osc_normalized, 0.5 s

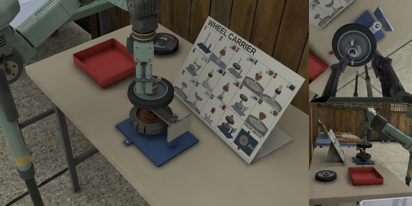R 365 -448 222, 0 0 -100, -87 -49 0, 60. Base. Camera -391 -926 915, 65 38 -66, 51 -86 0

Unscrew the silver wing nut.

[-0.137, -0.203, 0.001, -0.003, -0.004, 0.001, 0.00, 0.000, 0.000, 0.000]
